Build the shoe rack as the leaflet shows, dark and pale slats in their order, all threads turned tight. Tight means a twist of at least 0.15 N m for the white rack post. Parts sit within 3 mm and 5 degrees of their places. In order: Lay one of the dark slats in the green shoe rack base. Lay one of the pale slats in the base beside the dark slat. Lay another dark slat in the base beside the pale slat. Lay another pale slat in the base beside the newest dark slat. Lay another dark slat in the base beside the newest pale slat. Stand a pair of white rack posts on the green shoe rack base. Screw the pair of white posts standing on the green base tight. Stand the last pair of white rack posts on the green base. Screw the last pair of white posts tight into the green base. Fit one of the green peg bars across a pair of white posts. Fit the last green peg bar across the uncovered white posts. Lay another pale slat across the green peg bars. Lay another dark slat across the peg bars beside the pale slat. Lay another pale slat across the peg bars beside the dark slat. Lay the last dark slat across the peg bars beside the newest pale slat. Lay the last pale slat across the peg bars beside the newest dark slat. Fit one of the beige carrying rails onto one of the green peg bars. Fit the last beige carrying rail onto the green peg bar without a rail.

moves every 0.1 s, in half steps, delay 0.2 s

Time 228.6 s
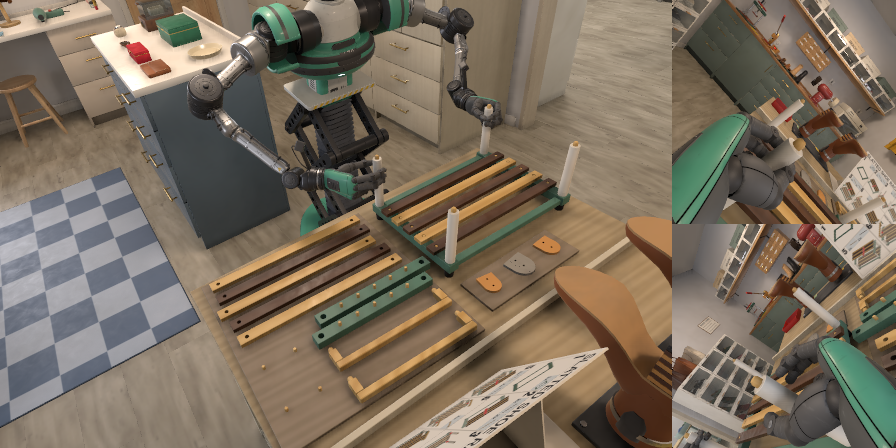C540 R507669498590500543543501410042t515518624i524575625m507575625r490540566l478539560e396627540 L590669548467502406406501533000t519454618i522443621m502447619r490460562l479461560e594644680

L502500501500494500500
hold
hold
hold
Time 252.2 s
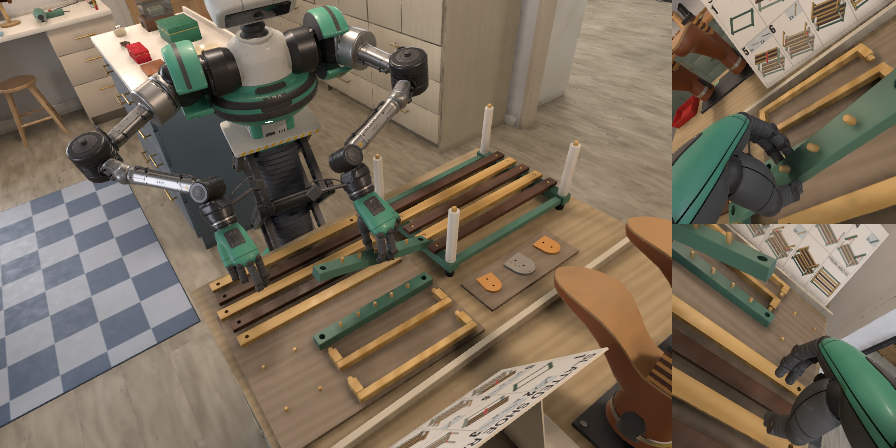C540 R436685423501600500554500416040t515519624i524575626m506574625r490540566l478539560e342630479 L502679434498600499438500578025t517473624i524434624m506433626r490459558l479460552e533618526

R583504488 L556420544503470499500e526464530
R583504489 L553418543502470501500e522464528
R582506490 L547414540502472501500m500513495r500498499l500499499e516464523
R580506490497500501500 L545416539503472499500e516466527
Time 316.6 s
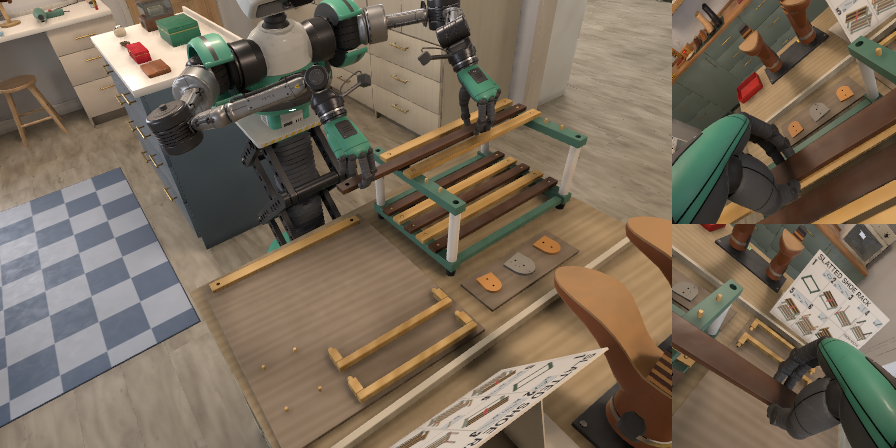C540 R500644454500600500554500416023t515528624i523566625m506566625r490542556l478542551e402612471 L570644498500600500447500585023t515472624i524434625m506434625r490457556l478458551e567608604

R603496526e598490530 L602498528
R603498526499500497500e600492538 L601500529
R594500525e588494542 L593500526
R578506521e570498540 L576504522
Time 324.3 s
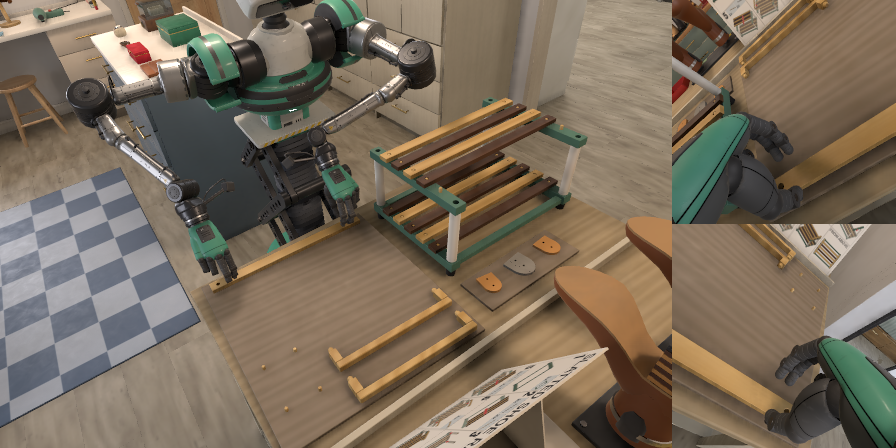C540 R409699444502600497552497415036t515521625i523572625m506572625r490540566l479539560e335611511 L480699488500600499449501586037t515479624i524427625m507427625r490460566l478461560e540623547

R502522501 L500522500
R500514500 L500514500
R500508500
hold
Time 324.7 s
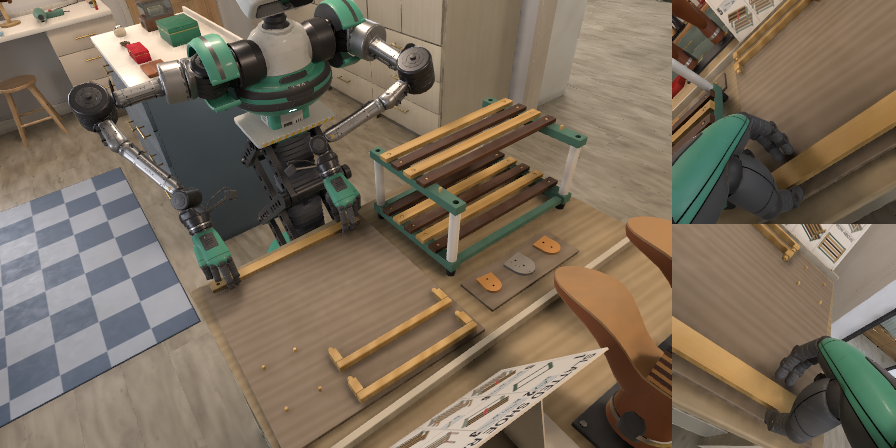C540 R409705444502600497552497415036t515521625i523572625m506572625r490540566l479539560e337612508 L480705488500600498449502586037t515479624i524427625m507427625r490460566l478461560e539627547

hold
Rt500503500i500498500m500497500 L500500500t500497500i499503500m500503500
Rt500505500i500496500m500495500 Lt500495500i499505500m500505500
Rt500506500m500495500 Lt500495500i500505500
Rt500506500i500496501m500495500 Lt500495500i500505500m500505500
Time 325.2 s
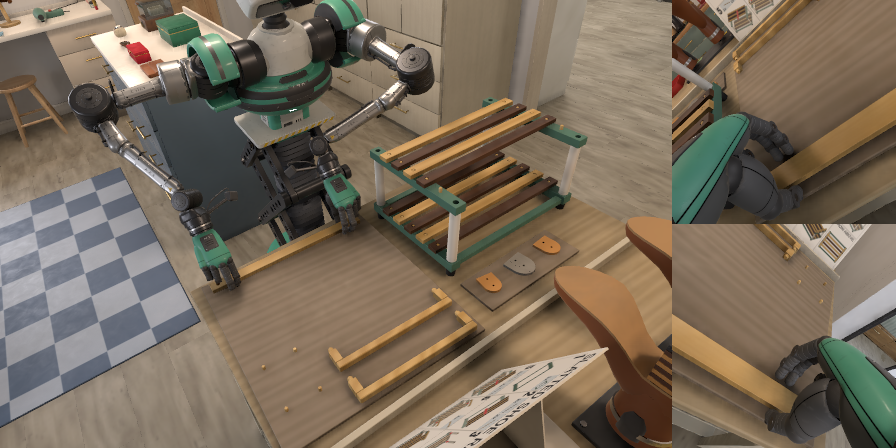C540 R409705444502600497552497415035t515521625i523572625m506572625r490540566l479539560e337613508 L480705488500600498449502586035t515478624i524428625m507428625r490460566l478461560e539627547

Rt500506500i500496501m500495500 Lt500495500i500505500m500505500
Rt500506500i500495500m500495500 Lt501500500i500501500m500505500
Rt500502499i500493499m500500499 Lt501494498i500502499m499502499l501500499
R498502499t500505499i500497499m500498499 Lt501486496i499505498m499504498r500500497l501500497
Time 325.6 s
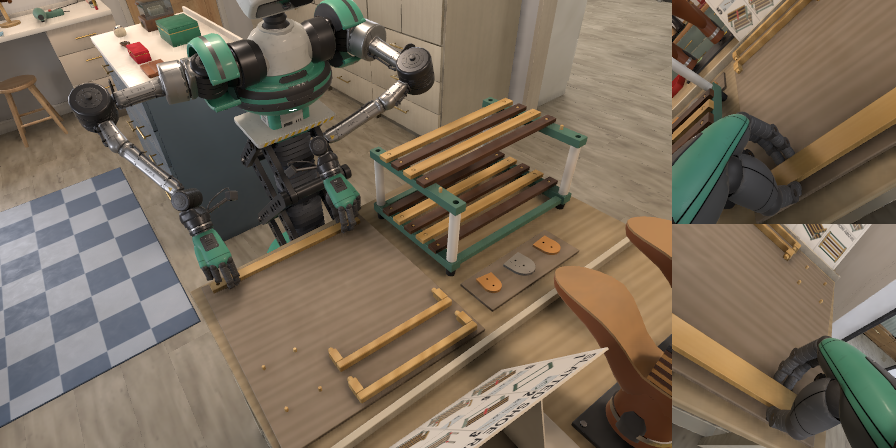C540 R409705444501600497552497415026t515525625i523567626m506566626r490540566l479539560e337613508 L480705488500600498449502586025t515474625i524434626m507434625r490460566l478461560e539627547

Rt501512497i500496499m500495498r500500499l500500499 Lt501480495i499508498m499506497
Rt502519496i499493498m500492498r500500497l500500497 L500500500t501483495m500507497r500500497l501500497
R500500500t502522494i499491497m500491497 L500498500t502483495i499509498m500508497r500500497l501500498e499490497
R500488500r500500497l501500497 L500488500l500500498
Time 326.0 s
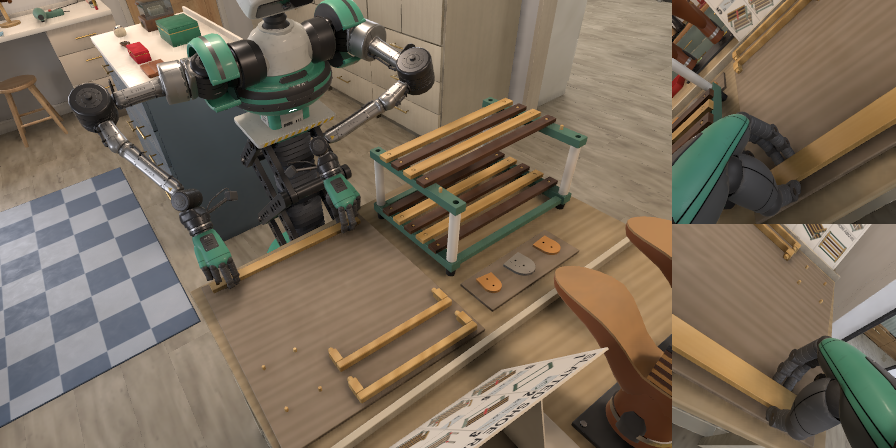C540 R409705444502600497552497415024t515526625i524565626m506565625r490540566l479539559e337613508 L480705488500600498449502586023t515472624i524434625m506434625r490460563l479461557e539627547

R500474500t501520494r500500497l501501497 L500472500r500500497l500500498
R502448501i498490497 L502448501
R503422502r500500497l500500498e483486532 L505424503r500499497l500499498
R511404502r500500497l500500498 L509404504
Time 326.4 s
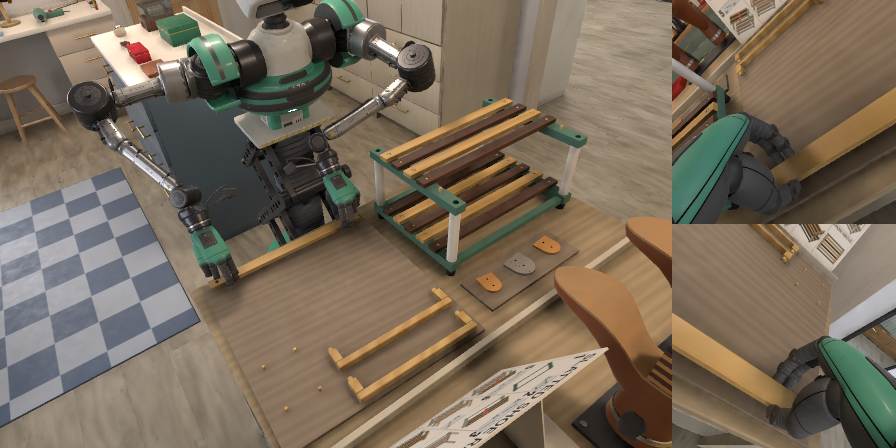C540 R409702444501600497552497415023t515527625i524565625m507565626r491540561l479540555e336612509 L480701488500600498449502586023t515472624i524434625m506434625r490460560l479461554e539625547

R513394502 L513394502500498500500e520446516
R516390501r499501498l500501498 L516392501t501484495r500499498l500499498e519440518
R519388501 L516390501e520442521
R518390502 L518390502e517448521
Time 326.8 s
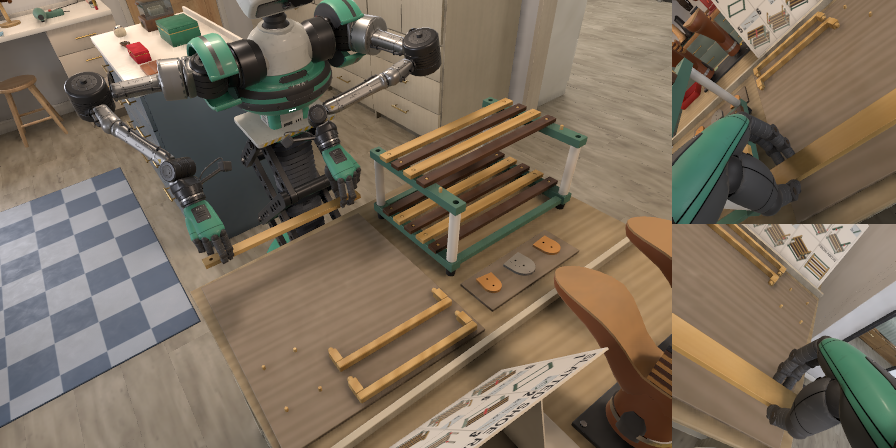C540 R411681445501600497552497415023t515527625i524565625m507565626r491540559l479540553e333608515 L482680488500600497449502586023t515472624i524434625m507434625r490459558l479460553e544616550

R518390502t502519494r500501499l500501499 L519388501r499498499l500499499e515448524
R525398502 L523396501502500501500e515456527
R535408502 L534406503e516464530
R557436505503498499500r500501499 L556436506e528476545
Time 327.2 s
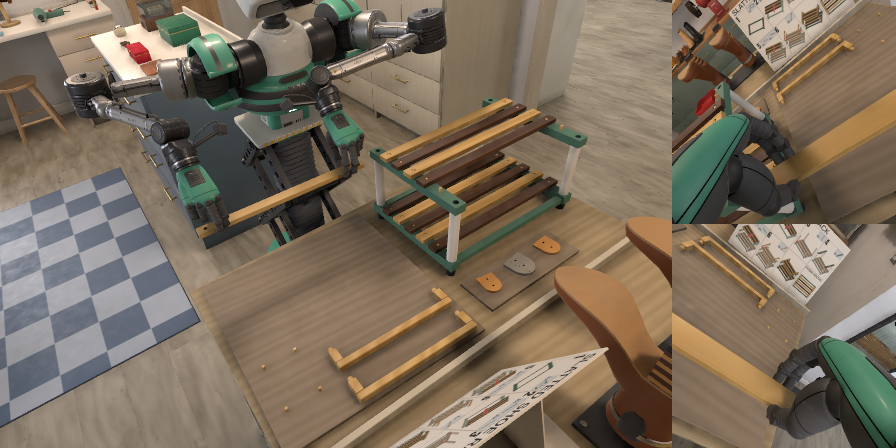C540 R415657445501600497552497415023t515527625i524565625m507565626r490541557l478541551e332608518 L486656489500600497449502586023t515472624i524434625m507434625r490457556l478458551e548604554

R580458506 L579460507
R598480508 L597482510
R608496512501500503500 L608500512
R613498511 L612500513
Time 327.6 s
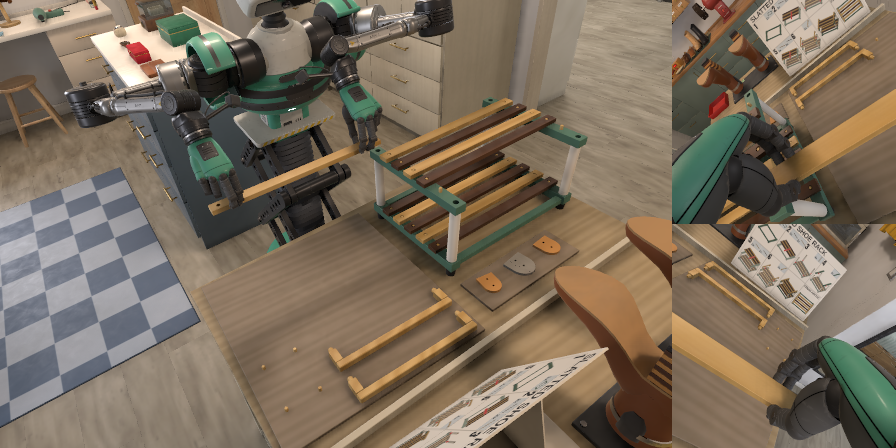C540 R429644446502600498553497415023t515527625i524565625m507565626r490542556l478541551e338609506 L500644490500600498449502586023t515472624i524434625m507434625r490457556l478458550e554598564

R613500511 L612500513
R610500511 L610500511501498498500e524512572
R610498511500498500500e602514438 L610498511e519508566
R612498513e607506449 L612498513e516510562
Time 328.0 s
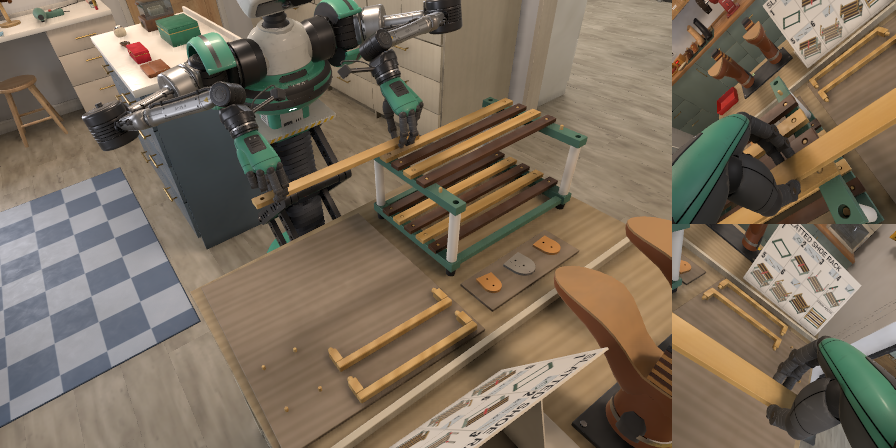C540 R454644448501600499553498415023t515527625i524565625m507565626r490542556l478541551e355615486 L524644491500600498449502586023t515472624i524434625m507434625r490457556l478458550e563602581

R613496511e607502459 L612498513e510510557
R612500513 L611502514e507514548
R610500511 L611500514e504510541
R610500511 L612498513500498500500
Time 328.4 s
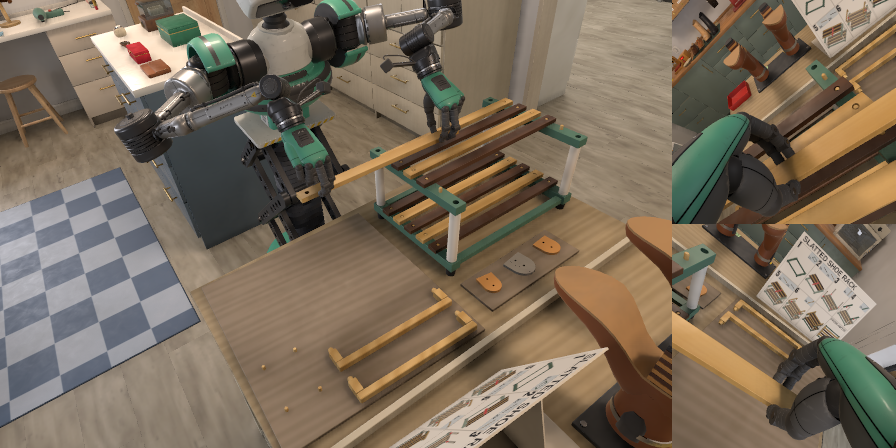C540 R478644449500600499553499415023t515527625i524565625m507565626r490542556l478541551e378617474 L549644493500600499448501585023t515472624i524434625m507434625r490457556l478458550e566604594

R611498510 L610498511
R610498511499498497500 L609500513
R610500511 L609500513
R611500510e603488523 L609498513
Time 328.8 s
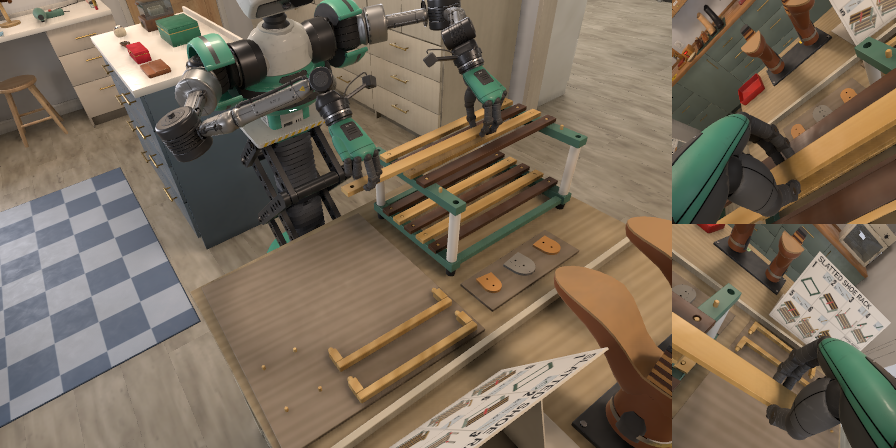C540 R502644451500600499553499415023t515527625i524565625m507565626r490542556l478541551e403617471 L573644495500600499447501585023t515472624i524434625m507434625r490457556l478458550e567607601

R611498510e606482533 L611498514
R611496510e604482543 L609498513
R608498508 L608500512
R594504508 L594502510
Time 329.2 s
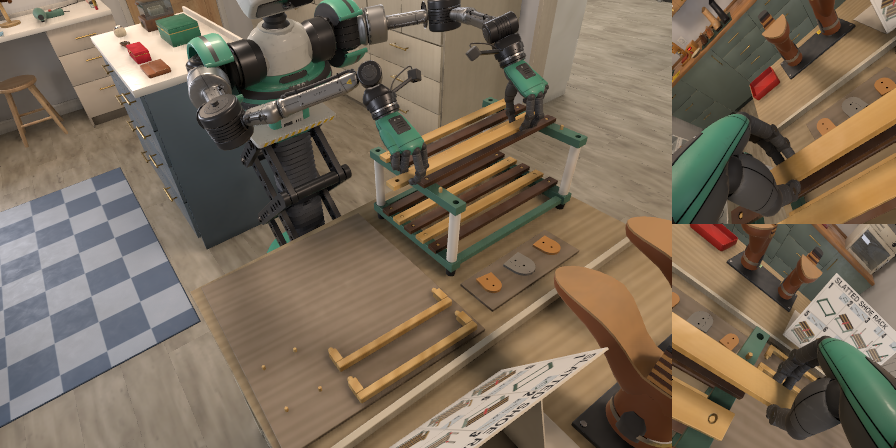C540 R527644453500600500554500416023t515527625i524565625m507565626r490542556l478541551e426614475 L597644497500600499447501585023t515472624i524434625m507434625r490457556l478458550e567608602

R575510507e571486552 L575506510499498497500
R547510502e543484536 L544510506
R521506497e519490518 L521508502
R505502496 L504502501
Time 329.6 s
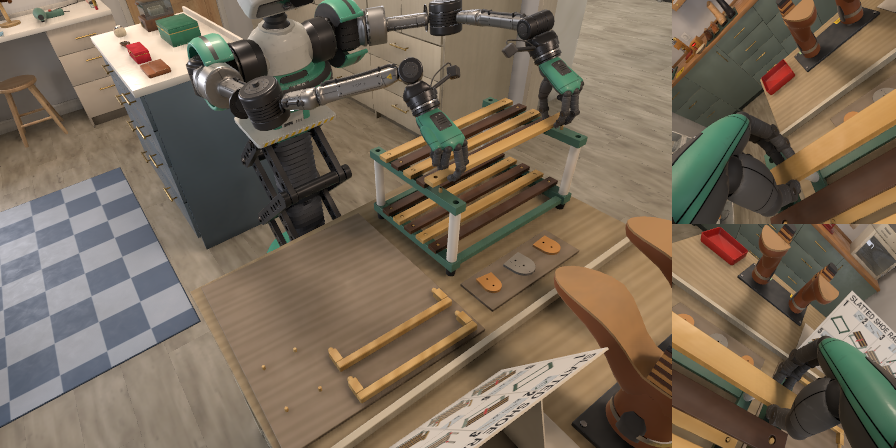C540 R546645455500600500554500416023t515527625i524565625m507565626r490542556l478541551e447611487 L616646499500600499447501585023t515472624i524434625m507434625r490457556l478458550e567609596

hold
hold
Rt501519495m499490496r500501499
hold
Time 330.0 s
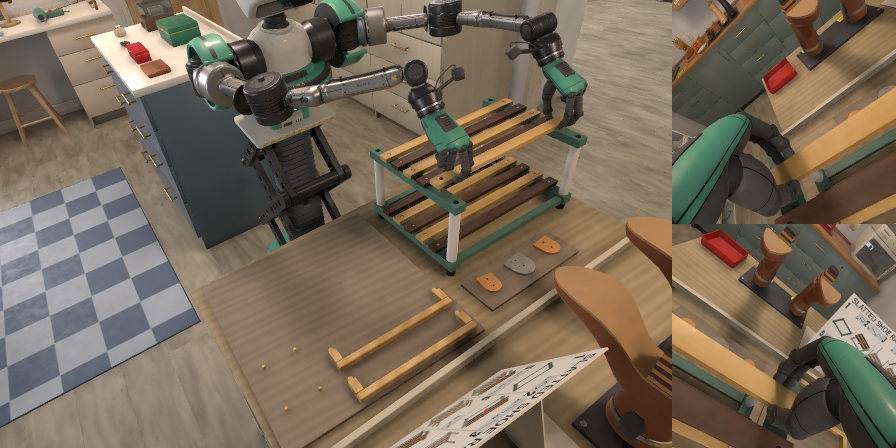C540 R547646455501600499554499416023t515527625i524565625m507565626r490542556l478541551e449610489 L618646499501600499447502585023t515472624i524434625m507434625r490457556l478458550e567609595

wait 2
R496500499
hold
L499500502
hold
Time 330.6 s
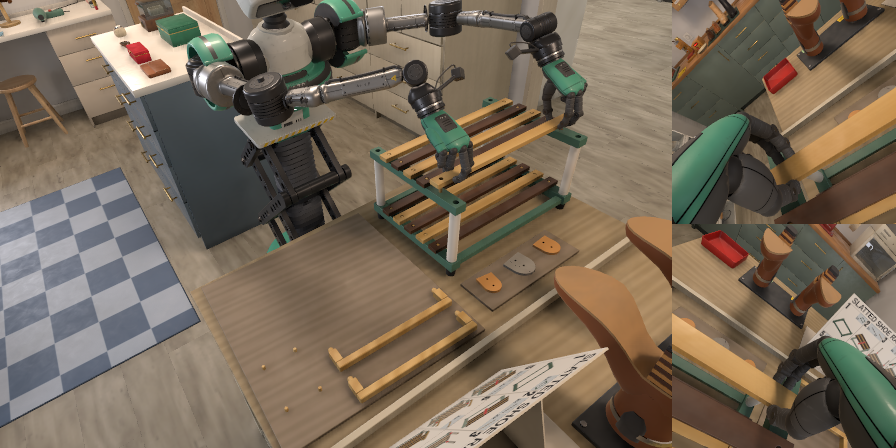C540 R547646455501600499554499416023t515527625i524564625m507564625r490543556l478541551e449610489 L618646499501600499447502585023t515472624i524434625m507434625r490457556l478458550e567609595

hold
R500504500 L499506502
R500512500e498498499 L498512503
R500514500e497494498 L498514503
R499510502e497494498 L499510502e501496503
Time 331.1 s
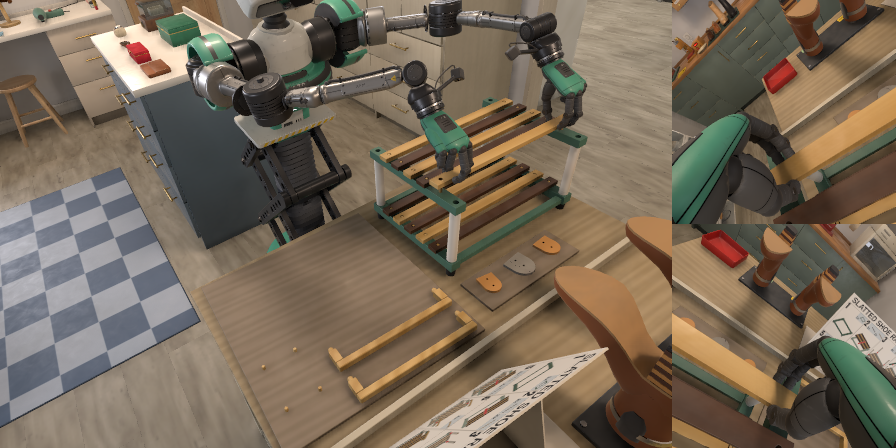C540 R547647455501600499554499416023t515527625i524564625m507564625r490543556l478541551e449610489 L617647499501600499447502585023t515472624i524434625m507434625r490457556l478458550e567610596

R499508502 L499508502
R500508500 L499508502
R500512500 L500512500
R499510502 L500510500t500485496
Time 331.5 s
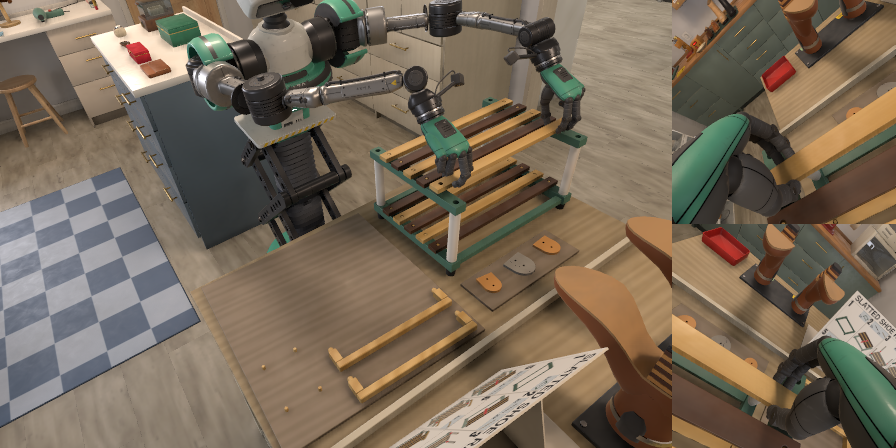C540 R547650455501600499554499416023t515527625i524564625m507564625r490543556l478541551e449609488 L617650499501600499447502585023t515472624i524434625m507434625r490457556l478458550e567610597

R499506502
L499500502
hold
hold
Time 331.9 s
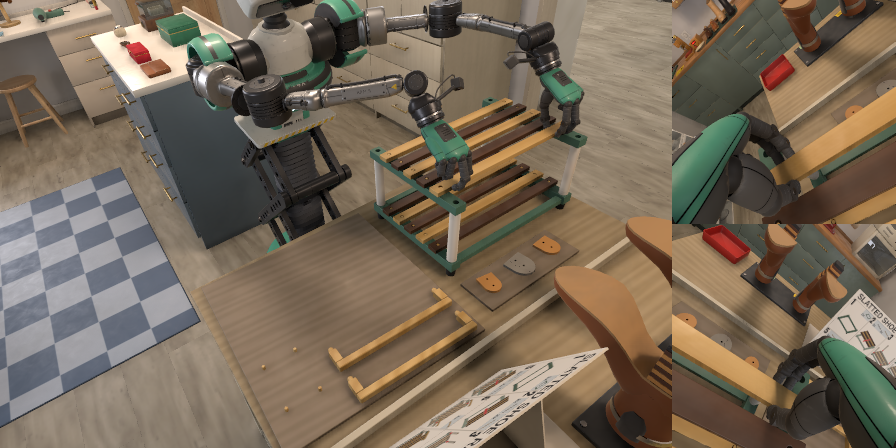C540 R547652455501600499554499416023t515527625i524564625m507564625r490543556l478541551e448611488 L617652499501600499447501585023t515472624i524434625m507434625r490457556l478458550e567610597

Rt501510498i500495499m500495498 L500500500t500492499i499505499m500504499
R498500499t501500500i500499500m500499500 Lt501500500i500501500m500501500
Rt500499500i500501500m500501500 Lt500501500i500499500m500499500
R500500500t500499500i499502500m500502500 Lt500501500i500498500m500498500
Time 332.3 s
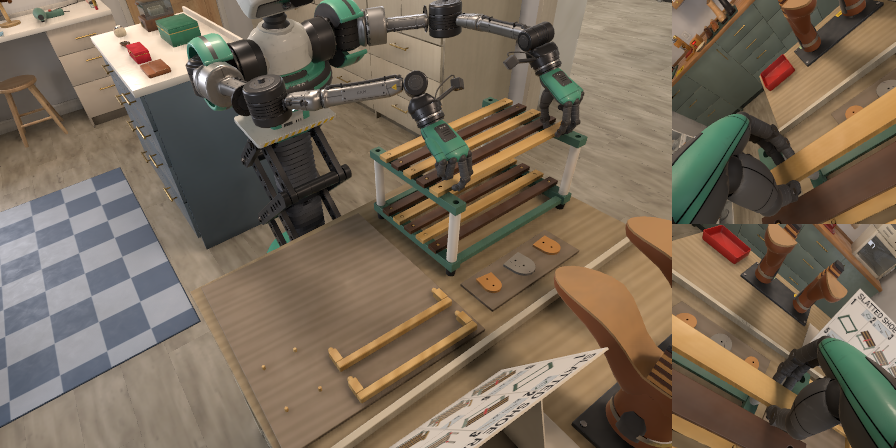C540 R547652455501600499554499416024t515526625i524565626m507565625r490543556l478541551e449611488 L617652499501600499447502585024t515473624i524434625m507434625r490457556l478458550e567610597

R501498498t499499500i500503500m500503500 L501500498t500501500i500497500m500497500
R501496498500498500500t500498500i500503500m500503500 L501496498t500502500i500497500m500497500
R500486500t500496500i500505500m500505500r500499504l500500502 L498486499t500503500i500497500m500497500
R496474502t500498500r500499503l500499503 L494474501r500501501l500500501
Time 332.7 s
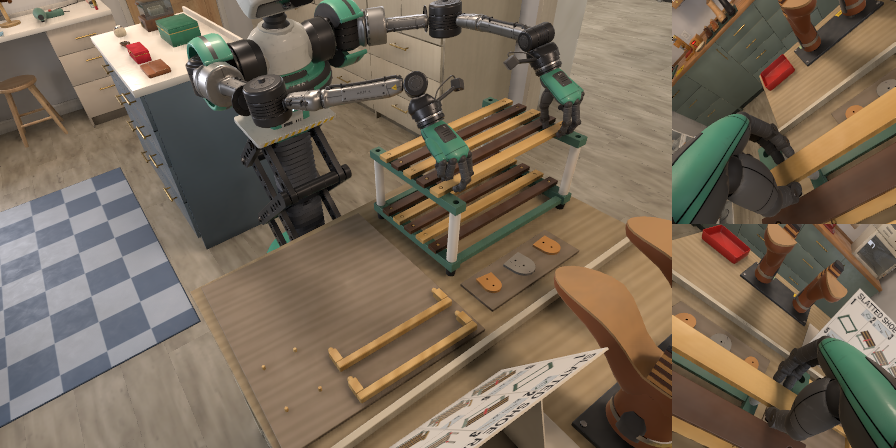C540 R548652454501600499554499416029t515524625i524567626m507567626r490543556l478541551e449611488 L618652499501600499447501585029t515475625i524431626m507431625r490457556l478458550e567611596

R485464497500502500500r500498506l501498506 L481462499497504501500r500502504l500502504
R471460485r500499504 L466456494496510499500l501503504
R448470470498504499500t500501500r500500504l500500503 L438462485493518500500r500501507l501501503
R425484457498506499500r500500503l500500502 L414472478491526499500r500501505l501502503
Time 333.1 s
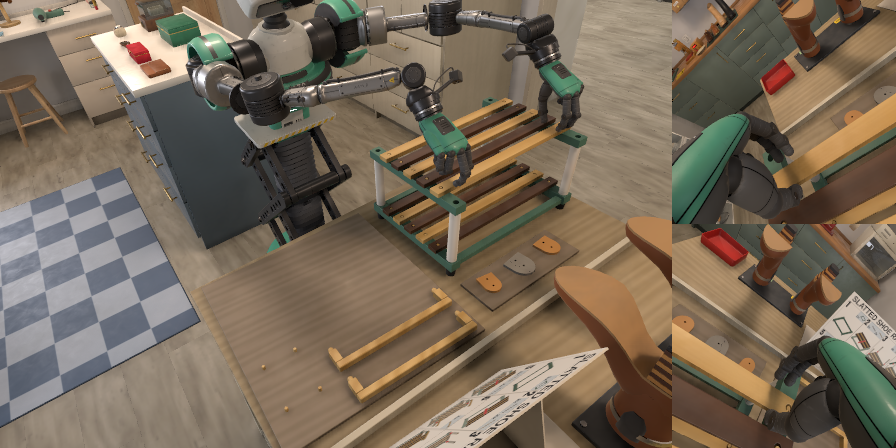C540 R546646454501600499554499416035t515521625i524572626m507572626r490541561l479540556e448609488 L615646499501600497449503586033t515477625i524429626m507429625r490459558l478459553e567609597

R413494451500508500500l500500502e420496451 L399482475489530498500r500500504l501502503
R408498448500508500500r500500502e416496456 L395484473487530498500r500500502l501501503
R408500448499508502500r500499502e414502464 L394486475486532500500r500500502
R408502448499508502500e416506470 L392486474487532498500
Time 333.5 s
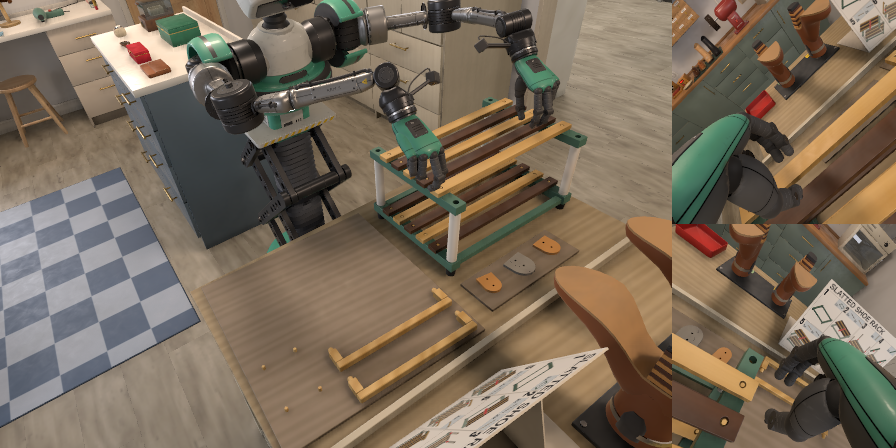C540 R529643445502600498550497413035t515522625i524572626m507572626r490541565l479539559e434608479 L596640494501599490466510594034t515478625i524429626m507429625r490460564l479462557e567609602

R408498448498508499500e420504475 L392486474487532498500l500499501
R406498446498508499500e419506481 L392486474488532499500
R406498446500508500500e421506488 L394486475488532499500
R409500446500508500500e425502493 L394486472486532500500l500500501
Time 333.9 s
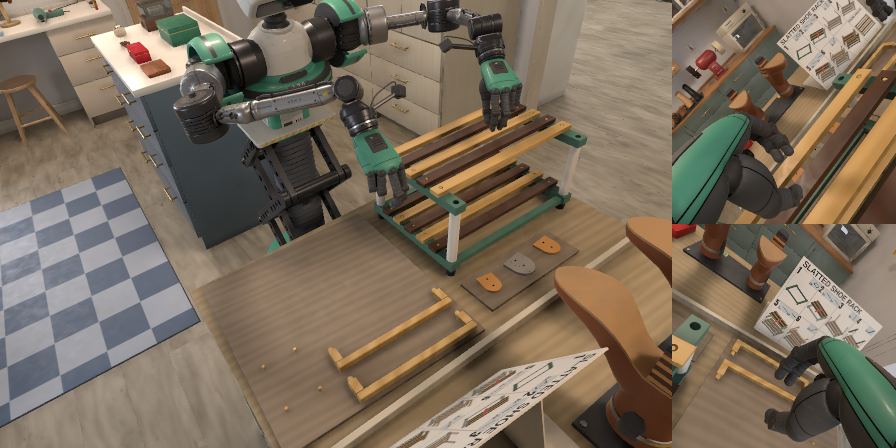C540 R509643434502600496544496411035t515522625i524572626m507572626r490540566l479540559e415608472 L573637489499598480489520597034t515478625i524429626m507429625r490460566l479461559e567610606

R410500447500508500500 L395486473486532500500
R408502448499508502500 L397488474487532498500e501500481
R409508449497508501500 L395486473487532498500e500498471
R413518451498508499500 L395486473487532498500e499498466
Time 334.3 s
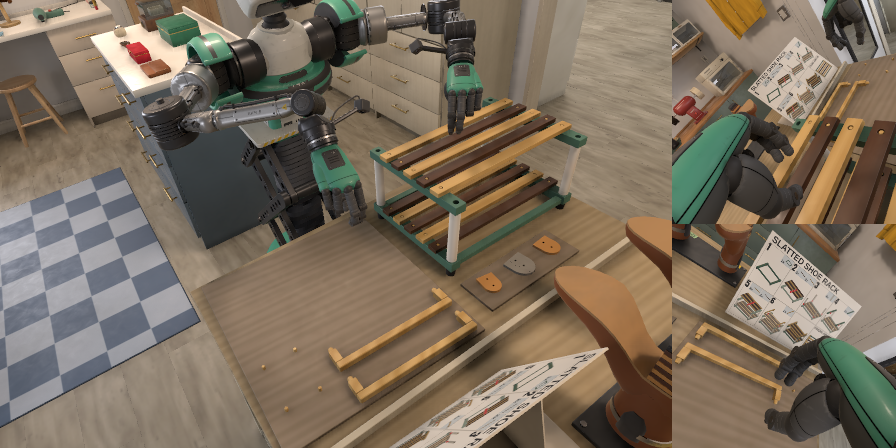C540 R488643422503600496539495408035t515522625i524572626m507572626r490540566l479540559e398609471 L549634484494596471512529595034t515478625i524429626m507429625r490460566l478461560e567611603

R417534451500508500500 L395486473488532499500
R419544453498508499500 L395486473487530498500
R420554454498506499500 L395488473487530498500
R422554455498506499500 L395486473487532498500
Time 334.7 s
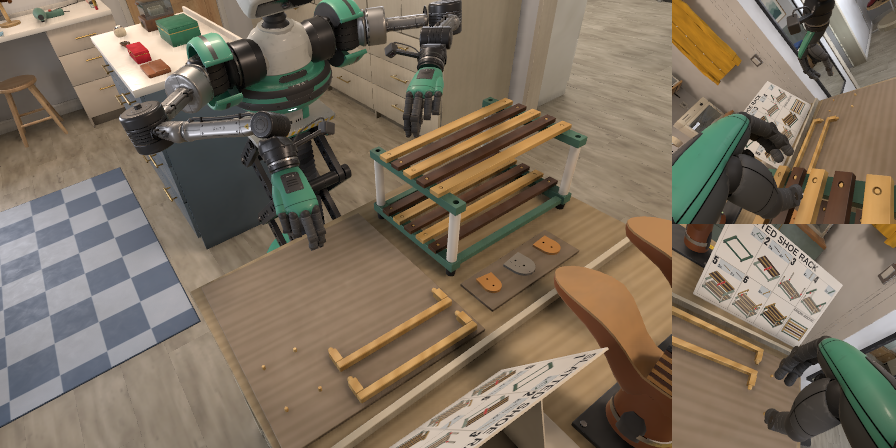C540 R469648412503600494533494406035t515522625i524572626m507572626r490540566l479540559e384612473 L526631478488593464535538586034t515478625i524429626m507429625r490460566l478461560e567610596

R422556455497508501500 L395486473487532498500e489502442
R422556455497508501500 L395488473487532498500e485500439
R422556455498506499500 L395486473487532498500
R421554456498506499500 L395484473487530498500
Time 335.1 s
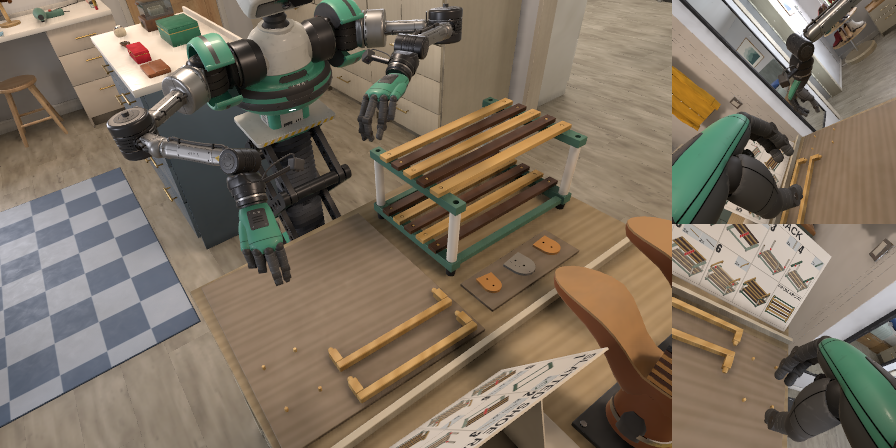C540 R452661402502600492528492404035t515522625i524572626m507572626r490540566l479540559e373617476 L503628473481589459554545571034t515478625i524429626m507429625r490460566l478461560e565611584

R421556456498508499500e475506512 L396486471487530498500
R422556455498508499500 L396488471487532498500
R422554455498506499500 L398488472487532498500
R422556455498506499500 L397488474487530498500e450514428
